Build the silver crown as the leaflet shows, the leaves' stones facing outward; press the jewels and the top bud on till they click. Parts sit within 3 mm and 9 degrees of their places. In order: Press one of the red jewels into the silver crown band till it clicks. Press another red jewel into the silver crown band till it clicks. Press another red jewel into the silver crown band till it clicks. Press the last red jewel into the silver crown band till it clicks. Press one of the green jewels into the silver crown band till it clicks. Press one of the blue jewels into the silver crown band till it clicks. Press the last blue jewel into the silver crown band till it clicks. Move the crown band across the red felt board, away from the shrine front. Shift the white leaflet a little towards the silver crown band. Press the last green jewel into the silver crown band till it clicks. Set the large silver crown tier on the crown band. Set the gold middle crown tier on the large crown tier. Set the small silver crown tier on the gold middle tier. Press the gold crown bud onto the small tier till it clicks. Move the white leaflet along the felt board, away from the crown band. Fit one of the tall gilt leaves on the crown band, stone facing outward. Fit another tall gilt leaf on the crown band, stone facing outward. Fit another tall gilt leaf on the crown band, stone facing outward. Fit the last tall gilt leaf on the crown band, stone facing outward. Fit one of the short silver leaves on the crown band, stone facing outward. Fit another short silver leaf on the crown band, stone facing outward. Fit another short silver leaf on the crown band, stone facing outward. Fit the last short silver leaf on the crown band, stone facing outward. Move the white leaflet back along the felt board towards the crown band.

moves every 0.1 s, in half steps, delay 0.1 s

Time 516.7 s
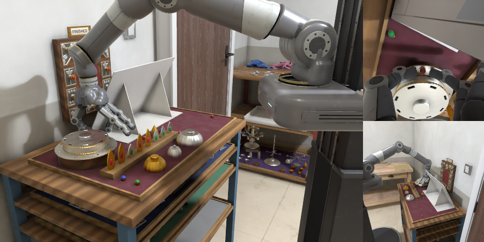C519 R423606516506600499599494487026t500474658i530624658m500523660r470624658e491488470

R500444500
R500416500
R500396500
R501384502
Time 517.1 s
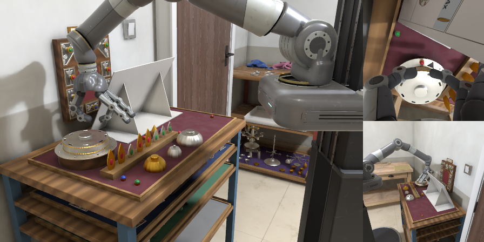C519 R423591516505600499599495487026t500474658i530625657m500523660r470625657e494481469

R504382500499498498500
R522390500499488498500
R546408503499474498500
R577454503499456498500
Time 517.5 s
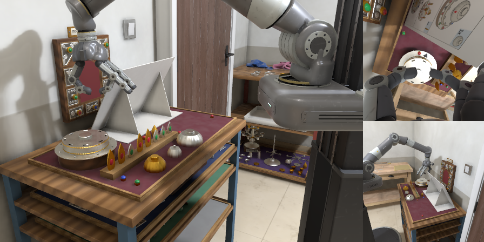C519 R426566516505600500600495494026t500474658i530625657m500523660r470625657e501468467

R602504505500442500500
R613532504500436500500
R613540504501434497500e562442515
R609542515501434497500
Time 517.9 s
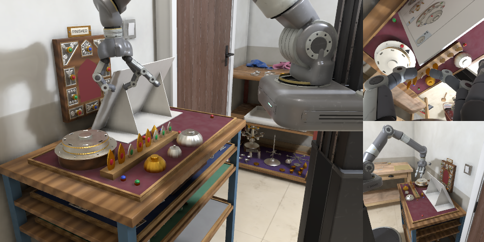C519 R449567517504600502592495538026t500474658i530625657m500523660r470625657e515451467

R605540525499434498500
R598540544499432498500
R589540562500428500500
R580538575500428500500
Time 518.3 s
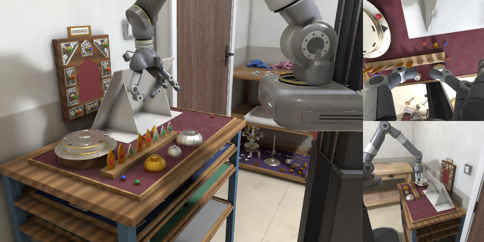C519 R472577525503600504559495580026t500474658i530625657m500523660r470625657e526443474

R575536582501430497500
R574536586502430499500
R572536585500430500500
R572534585500430500500
